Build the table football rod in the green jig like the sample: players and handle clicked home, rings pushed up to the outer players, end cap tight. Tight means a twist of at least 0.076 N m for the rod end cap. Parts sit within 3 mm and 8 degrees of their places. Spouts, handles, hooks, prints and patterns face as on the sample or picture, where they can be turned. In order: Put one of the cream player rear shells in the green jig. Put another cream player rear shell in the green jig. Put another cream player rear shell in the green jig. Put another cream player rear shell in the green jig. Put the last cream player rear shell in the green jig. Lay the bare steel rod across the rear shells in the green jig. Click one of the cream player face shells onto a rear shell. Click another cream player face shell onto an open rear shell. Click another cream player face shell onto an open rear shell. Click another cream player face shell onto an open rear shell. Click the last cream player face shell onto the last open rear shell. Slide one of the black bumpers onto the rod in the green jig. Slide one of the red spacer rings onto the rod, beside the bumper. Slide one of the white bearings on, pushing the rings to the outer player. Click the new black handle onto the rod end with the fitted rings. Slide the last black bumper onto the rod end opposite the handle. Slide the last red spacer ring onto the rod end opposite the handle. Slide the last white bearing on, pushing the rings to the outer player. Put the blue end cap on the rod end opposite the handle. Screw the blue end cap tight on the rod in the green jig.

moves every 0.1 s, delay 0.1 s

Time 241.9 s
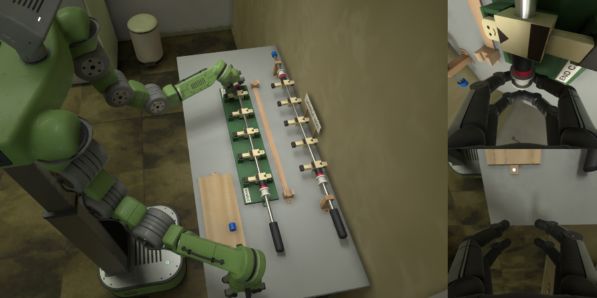C555 R509773307500600502599500517041t519471646i518529647m482529646r482471646e443735339 L508794550526578557410541485020t517517645i518482646m482495641r482505641e425746476

Lt501482493i500527488m500517491r500483491
L500498495t500501500i500501500m500501500r500499500
Li500499500m500499500r500501500
L500498496t500501500i500499500
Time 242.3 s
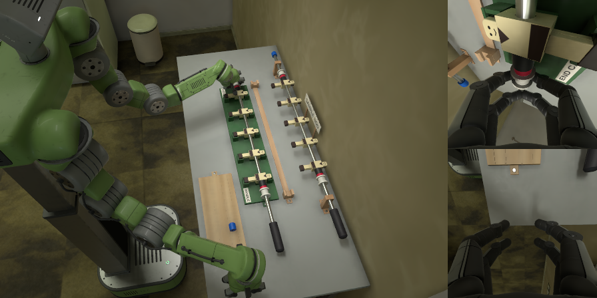C555 R509773307500600502599500517041t519471646i518529647m482529646r482471646e443735339 L508793550526578556410541485023t517520646i518481647m482494642r482506642e425746476

Lt500501499i500499499m500499499r500501499
Lt500501499i500498499m500498499r500502499
Lt501508500i500492500m500486503r500514503
Lt501510500i500490500m500483504r500517504
